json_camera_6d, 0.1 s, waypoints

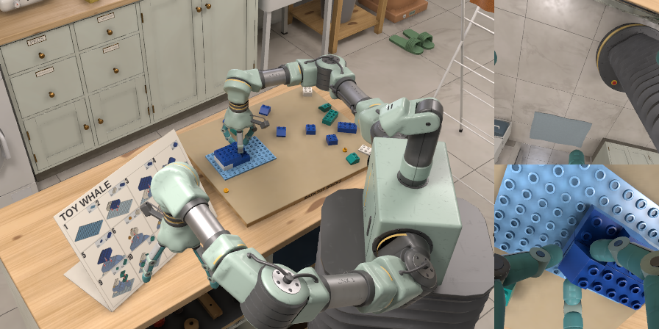R -26 -64 1978, -1 73 68, -84 37 -40, 31, tips 0 -23 145, 23 9 145, -22 8 145. L -134 211 1314, -1 73 68, 10 -68 73, 142, tips 0 82 147, 71 -41 147, -71 -41 147. Base. Camera 2253, 1 -73 -68
{"right": {"position": [-0.026, -0.064, 1.978], "rotation": [0.545, 0.576, -0.609, -0.838, 0.369, -0.402], "gripper": 0.031, "thumb": [0.000, -0.023, 0.145], "index": [0.023, 0.009, 0.145], "middle": [-0.022, 0.008, 0.145]}, "left": {"position": [-0.134, 0.211, 1.314], "rotation": [-0.995, -0.073, 0.070, 0.101, -0.681, 0.726], "gripper": 0.142, "thumb": [0.000, 0.082, 0.147], "index": [0.071, -0.041, 0.147], "middle": [-0.071, -0.041, 0.147]}, "base": [0.000, 0.000, 0.000]}

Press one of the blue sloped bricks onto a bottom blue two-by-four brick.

{"right": {"position": [-0.025, -0.066, 1.980], "rotation": [0.545, 0.576, -0.609, -0.838, 0.370, -0.401], "gripper": 0.048, "thumb": [0.000, -0.033, 0.147], "index": [0.029, 0.016, 0.147], "middle": [-0.030, 0.015, 0.147]}, "left": {"position": [-0.134, 0.211, 1.315], "rotation": [-0.995, -0.074, 0.069, 0.101, -0.681, 0.725], "gripper": 0.142, "thumb": [0.000, 0.082, 0.147], "index": [0.071, -0.041, 0.147], "middle": [-0.071, -0.041, 0.147]}, "base": [0.000, 0.000, 0.000]}
